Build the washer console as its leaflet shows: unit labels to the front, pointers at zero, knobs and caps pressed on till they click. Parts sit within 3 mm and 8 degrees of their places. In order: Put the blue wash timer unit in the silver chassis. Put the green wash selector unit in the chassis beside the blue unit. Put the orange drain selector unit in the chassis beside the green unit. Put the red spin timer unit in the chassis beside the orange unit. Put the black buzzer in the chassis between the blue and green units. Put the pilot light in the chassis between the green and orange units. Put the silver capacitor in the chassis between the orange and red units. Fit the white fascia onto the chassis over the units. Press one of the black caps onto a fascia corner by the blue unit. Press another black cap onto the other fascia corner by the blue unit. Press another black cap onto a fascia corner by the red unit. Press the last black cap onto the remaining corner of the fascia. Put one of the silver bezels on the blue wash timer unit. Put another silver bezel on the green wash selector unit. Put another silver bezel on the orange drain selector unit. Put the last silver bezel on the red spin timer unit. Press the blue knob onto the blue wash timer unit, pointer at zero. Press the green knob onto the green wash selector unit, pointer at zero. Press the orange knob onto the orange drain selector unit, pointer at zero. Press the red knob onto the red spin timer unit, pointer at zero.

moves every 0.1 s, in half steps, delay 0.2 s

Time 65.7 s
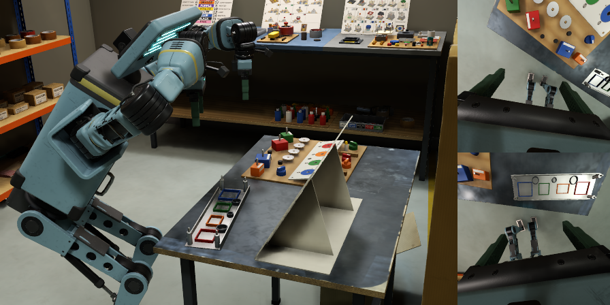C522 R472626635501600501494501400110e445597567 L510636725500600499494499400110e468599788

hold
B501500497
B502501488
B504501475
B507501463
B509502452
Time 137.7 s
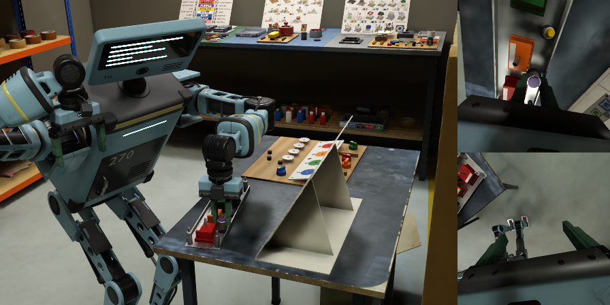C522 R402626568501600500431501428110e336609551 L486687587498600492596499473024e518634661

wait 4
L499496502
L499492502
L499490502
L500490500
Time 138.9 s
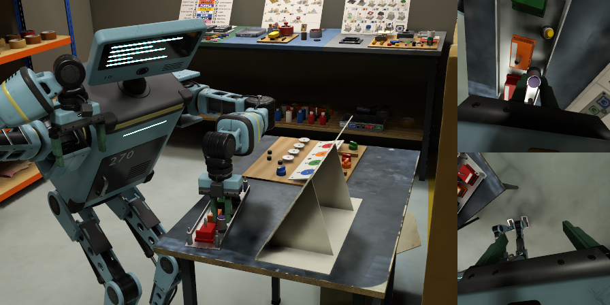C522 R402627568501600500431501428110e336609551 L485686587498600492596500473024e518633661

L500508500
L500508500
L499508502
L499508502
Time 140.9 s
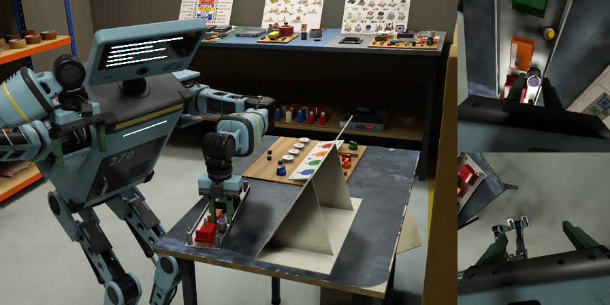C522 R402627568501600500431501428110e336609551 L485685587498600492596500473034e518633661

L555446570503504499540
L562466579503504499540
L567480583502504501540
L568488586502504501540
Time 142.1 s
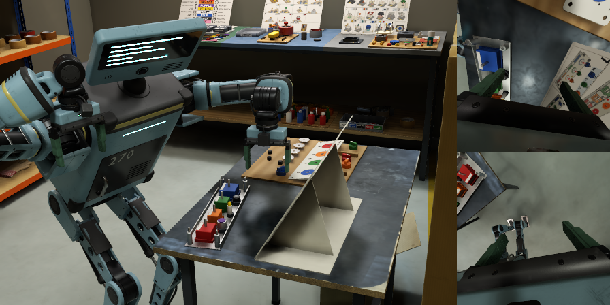C522 R402626568501600500431501428110e336609551 L523669635499600494594499466110e538627712

L568512586503504499500e489506586
L568512586502504501500
L568514586502504501500
L568516586503504499500
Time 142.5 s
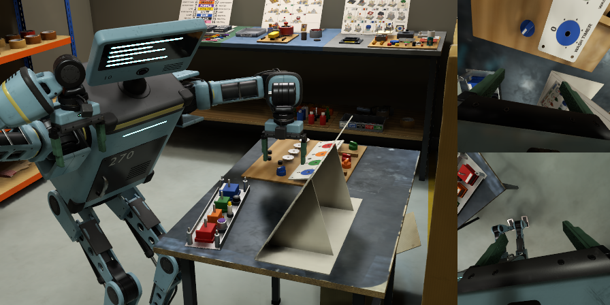C522 R402626568501600500431501428110e336609551 L537671653500600496593499463110e537629732

L568516586503504499500
L566518585503504499500
L566520585503504499500
L566520581
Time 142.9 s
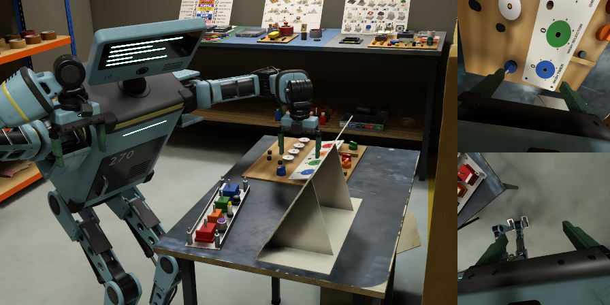C522 R402627568501600500431501428110e336609551 L552674672500600497591499460110e532632747

L559520574503502499500
L549518562503502499500
L533514543
L517508522500502500500
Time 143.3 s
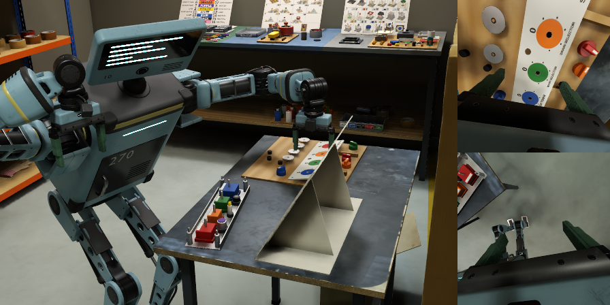C522 R402627568501600500431501428110e336609551 L566678690500600498590499457110e528633757

L506504507
hold
L500500500
hold
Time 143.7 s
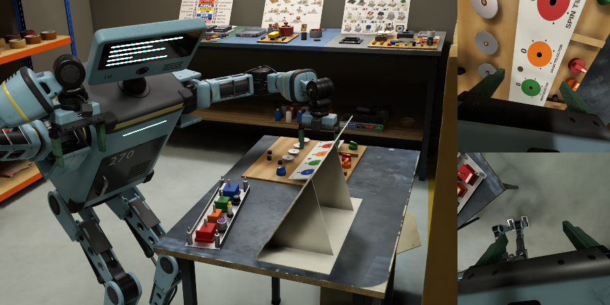C522 R402627568501600500431501428110e336609551 L571681696500600498590499456110e526634759

L500504500
L497514501503498499500
L497528503
L499542502
L500544500
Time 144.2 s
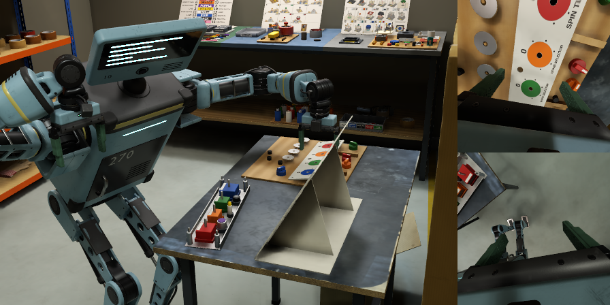C522 R402627568501600500431501428110e336609551 L571682696500600499590499457110e526634759

L500530500
L500516500500500500460
L500506500500500500460
L500502500500500500460
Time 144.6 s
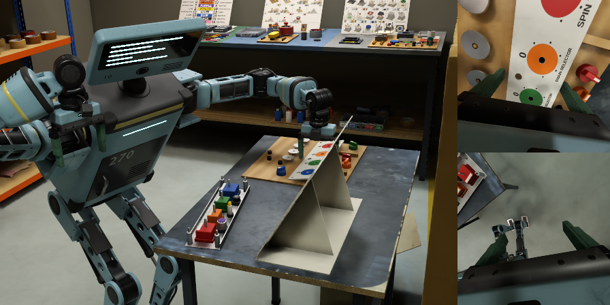C522 R402627568501600500431501428110e336609551 L570690696500600500590500457110e526635759

L500500500500500500490
L500492500500500500490
L498474499500502500490
L491448495498508499500
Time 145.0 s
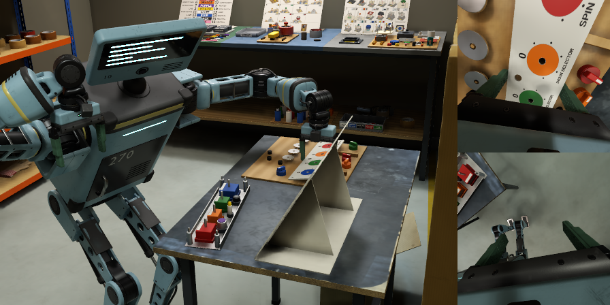C522 R402627568501600500431501428110e336609551 L570691696500600500590500457098e526636759

L477424487498518499500e502480501
L460416476501530498500
L441424465501544496500
L427442455501556496500
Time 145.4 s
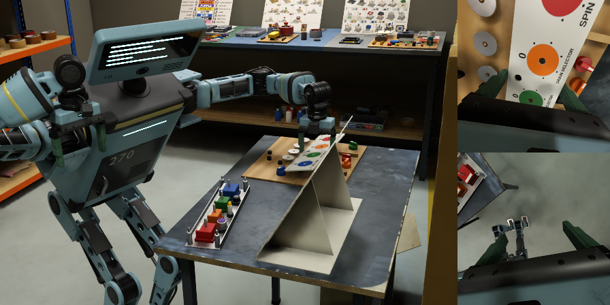C522 R402627568501600500431501428110e336609551 L568681695501600499587499451098e526633760

L419456448501564498500
L416470444501568498500
L417480443501568496500
L418488439502570494500e521488457
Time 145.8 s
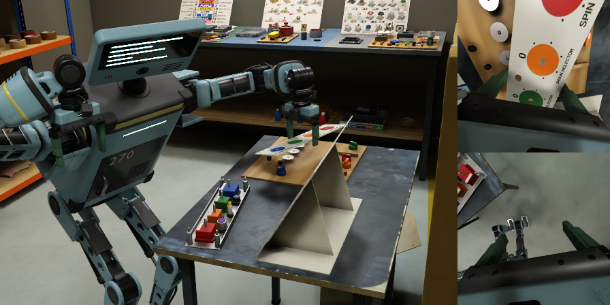C522 R402627568501600500431501428110e336609551 L553667686504600499561497421098e528631757

L420494435503570497500e523486451
L421498433503570497500
L423502432504568495500
L426506431504568495500
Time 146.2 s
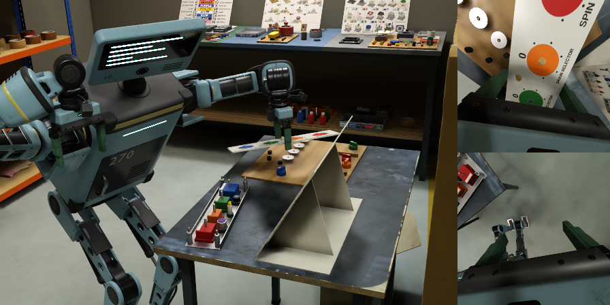C522 R402626568501600500431501428110e336609551 L535664673507600498513497401098e532629748

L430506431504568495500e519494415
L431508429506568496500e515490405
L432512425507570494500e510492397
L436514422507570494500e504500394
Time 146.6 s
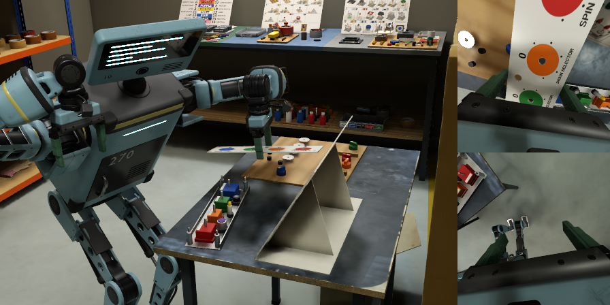C522 R402627568501600500431500428110e336609551 L519666658510599497461502408098e537627731

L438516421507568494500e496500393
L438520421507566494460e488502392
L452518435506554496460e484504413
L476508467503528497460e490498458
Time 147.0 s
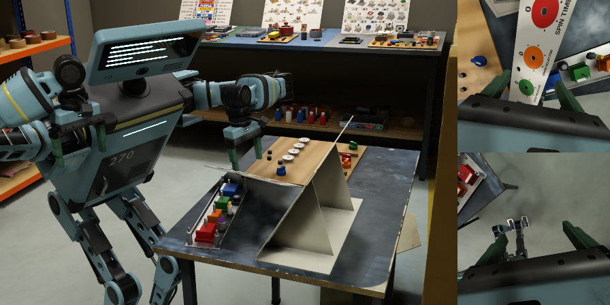C522 R402626568501600500431501428110e336609551 L505668641513599497420509440088e538626708

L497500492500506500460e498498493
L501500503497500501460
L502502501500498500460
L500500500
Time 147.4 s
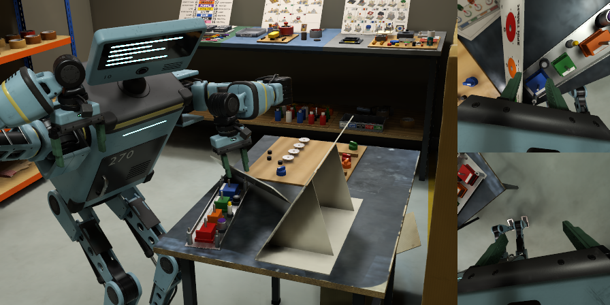C522 R402627568501600500431501428110e336609551 L499671632515599496408512462041e536626696

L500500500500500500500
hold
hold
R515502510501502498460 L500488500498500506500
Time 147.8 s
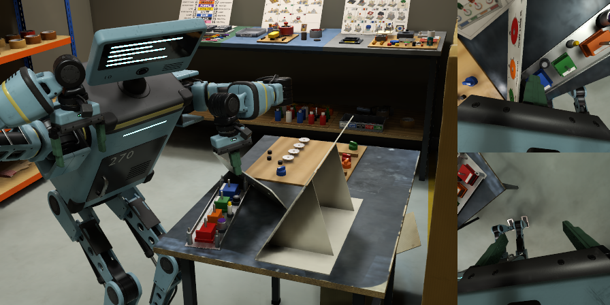C522 R402627568501600500431501428110e336609551 L499671632515599496408512462000e536627696

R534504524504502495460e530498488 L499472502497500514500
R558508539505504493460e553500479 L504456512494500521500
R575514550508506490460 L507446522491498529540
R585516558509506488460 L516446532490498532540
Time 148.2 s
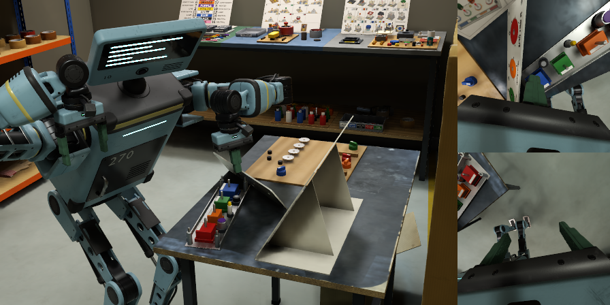C522 R406627570503600501430503428090e339608550 L499668633510599495408507462000e536626698

R584518560509508488471e574492485 L521452540492500533540
R584520560509508488500 L525462548492500533540
R585524558509506486500 L528468551492500533540
R585526558509506486500 L531474553492498533540
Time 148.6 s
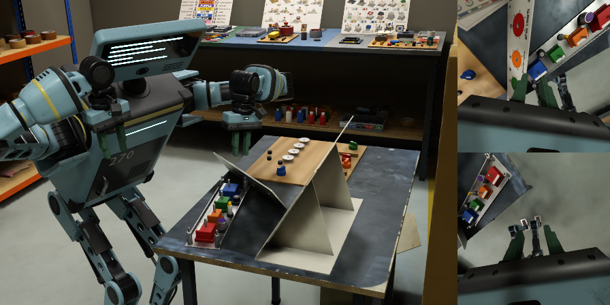C522 R423630582510599506427512432033e354606547 L502657639488599488409484462031e538627713

R585526558509508486500e568490502 L533480553492498533540
R583528557509508488500e569490505 L533484549490500531536
R584528556507508488500e572492508 L530488544492500527500
R584532556509506486500e571498510 L523494530495500518500
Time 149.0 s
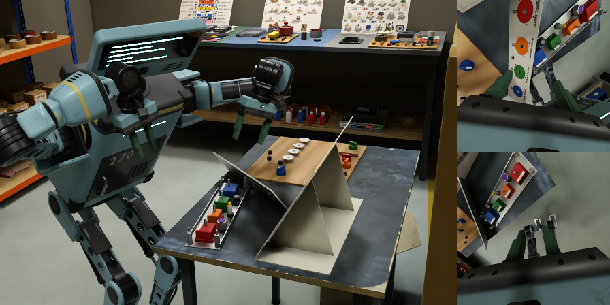C522 R441636595519597513425523437032e370605546 L508651651464591481416459463088e537631731

R582532555509506486500 L514498518498500512500
R581534552509508486500 L508498507
R583536553508508486500
R583538553507508488500
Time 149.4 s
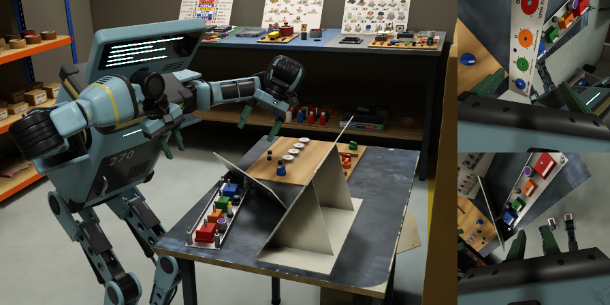C522 R459642607528594518425533443032e386604548 L513649657451584477424446465110e535633741

R581538552509508488500e568510524
R581542552509508486500
R580544550508506486500
R578548549508506486500
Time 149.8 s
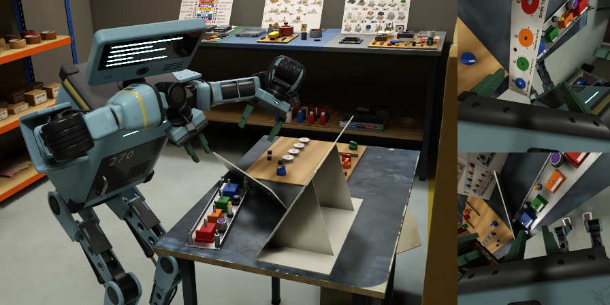C522 R476650619536591522425542450032e402607553 L514649658450584477424445465110e535633741

R575550546508508486500
R569552539507508488500e551528528
R558548533506506490500
R541538522505504491500
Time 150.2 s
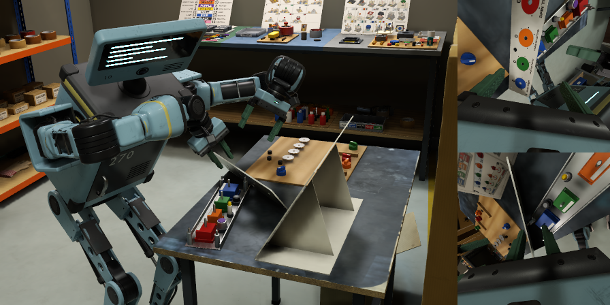C522 R493660631546585525427552457032e416614559 L514649658450584477424445465110e535633741

R524526509
R513514501501502496500
R504504500
hold
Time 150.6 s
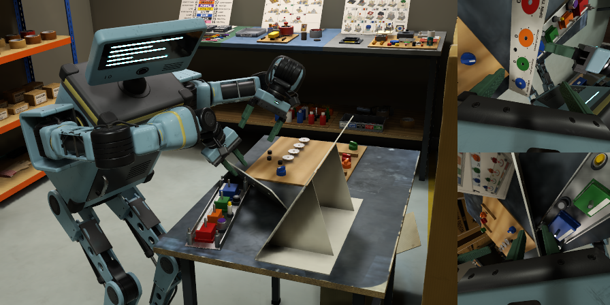C522 R502669636551582527428558461032e423619563 L514649658450584477424445465110e535633741

hold
R508508501
R518516505
R524526511
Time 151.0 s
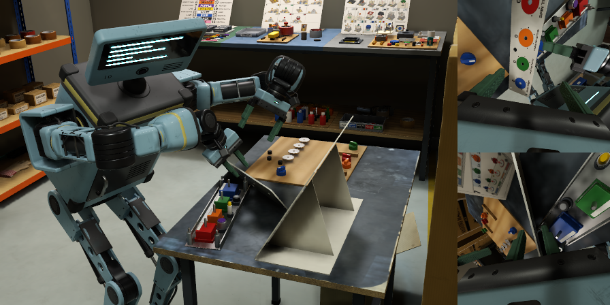C522 R503669636552581527429559462032e424619563 L514649658450584477424445465110e535633741

R525532514
R520526510501502498500
R511516504
R504508501
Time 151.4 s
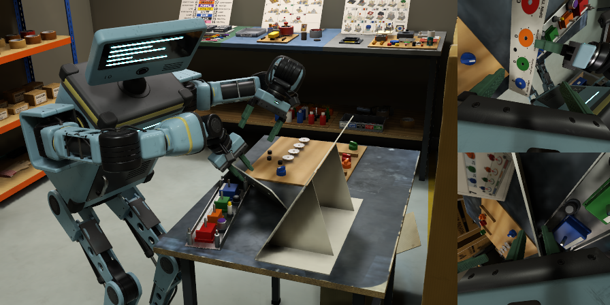C522 R507674638552581527428559462032e427623566 L514649658450584477424445465110e535633741

hold
hold
R500500500500500500468
hold
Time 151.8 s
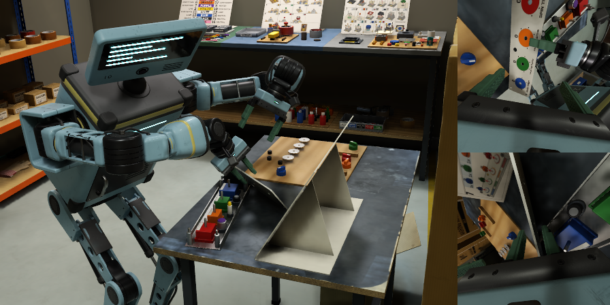C522 R509677639553581527429559463032e428624567 L514649658450584477424445465110e535633741

hold
hold
R500498500
R498490499
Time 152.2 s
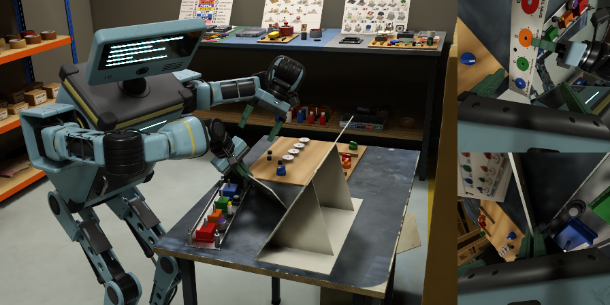C522 R509677639553581527429559463003e428624567 L514649658450584477424445465110e535633741

R494478500
R491466501504500495500
R491456501506502490500
R493454502508502484500e479482483
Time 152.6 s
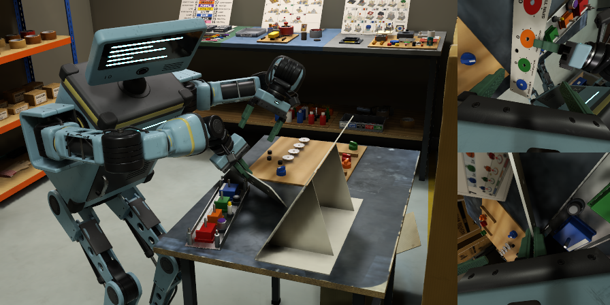C522 R508674639553580527429559463003e428623567 L514649658450584477424445465110e535633741

R495456507509502482500e480488484
R499458508509504482500
R502460511511504483500
R506458513511502483500
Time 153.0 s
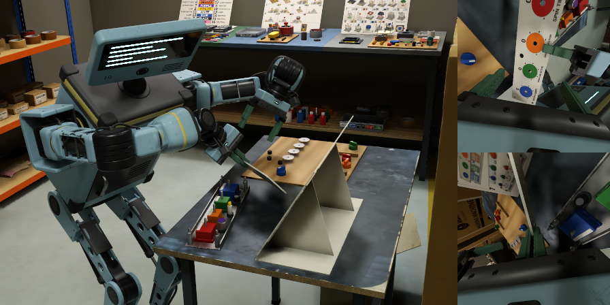C522 R506664640562572530436569468003e424620563 L514649658450584477424445465110e535633741

R507462515509502482500
R509466516508504484500
R509472516508504486500
R508480514504502489500
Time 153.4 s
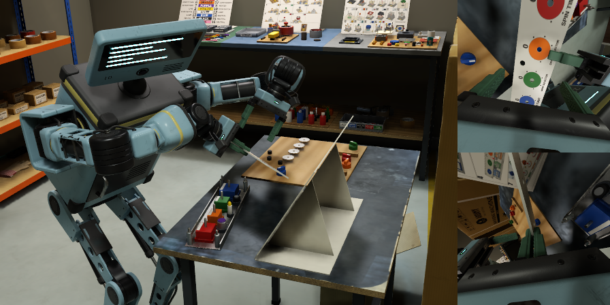C522 R508656642572561533445579474003e423621562 L514649658450584477424445465110e535634741

R503488508503500493500
R501494503
hold
hold
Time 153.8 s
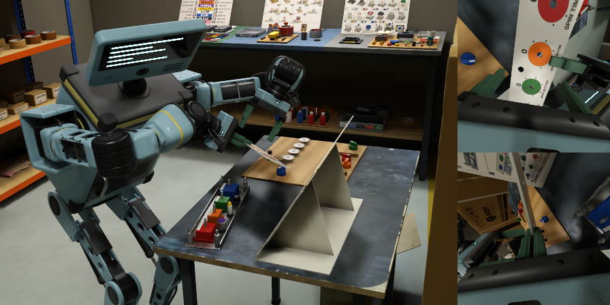C522 R509652645576555534450584478003e423623562 L514649658450584477424445465110e535634741

L496506499
L493514497499498502500e497496507
L487524495e497502507
L483530494499500502500e499508504
L481532493499500502500
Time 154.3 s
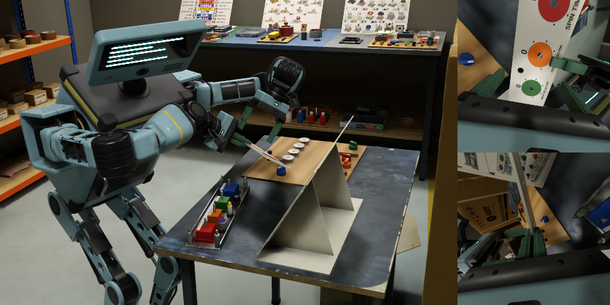C522 R509652645576555534450584478003e423623562 L513650657450583477424445465110e535633742

L481526493
L487520495
L493512497
hold
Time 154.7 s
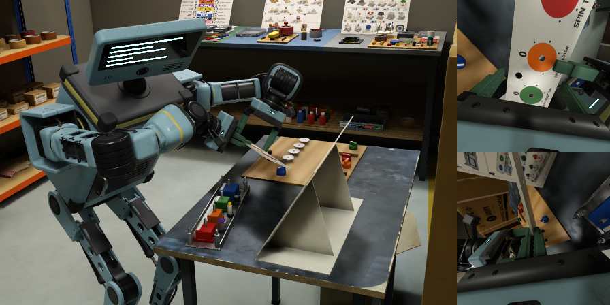C522 R509652645576555534450584478003e423623562 L509656656449583476425444465110e534635742

L498502499
L498500499500500500460
L500500500500500500460
L500500500500500500460
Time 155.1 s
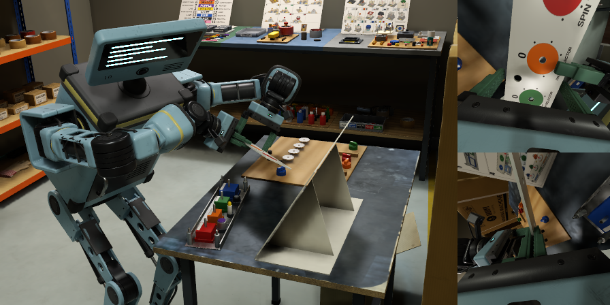C522 R509652645576555534450584478003e423623562 L508658655449583476425444465110e534636742

L500500500500500500490
L500500500500500500490
L500500500500500500490
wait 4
R500500500501500498530
hold
R500500500
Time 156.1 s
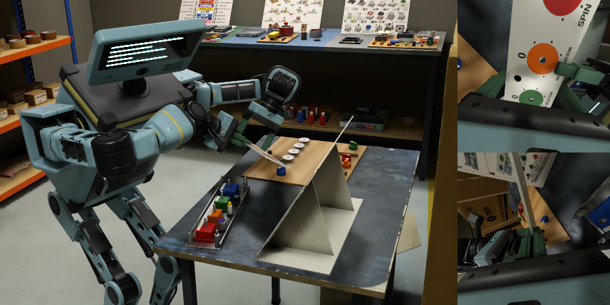C522 R509652645576555534450584478003e423623562 L508658655449583476425444465100e534636742

L500498500
hold
hold
R493496497
R480486490
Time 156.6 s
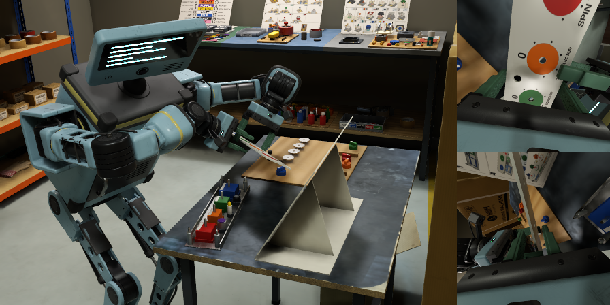C522 R509652645577554534451584478033e423624562 L508658655449583476425444465100e534636742

R458474480
R437462468499500502500e445468464
R424460458497498507500e429452462 L496500494501502498500e502502501
R418464452491494514500 L492500486500506494500
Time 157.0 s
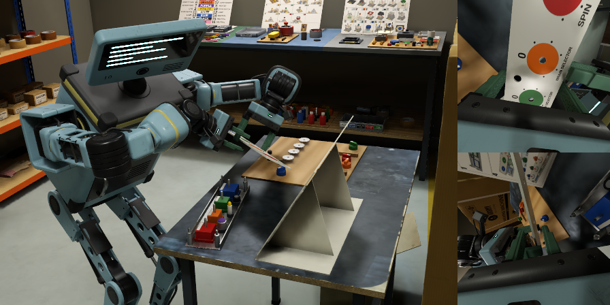C522 R504649642577554534451584478033e419622559 L508658655449583476425444465100e534636742

R415468448486492520500 L485502473502512490500
R414474446484490524500 L477504459502520484500
R413478443484490524500 L474506450502524479500
R411480440485490522500 L473508447502524479500
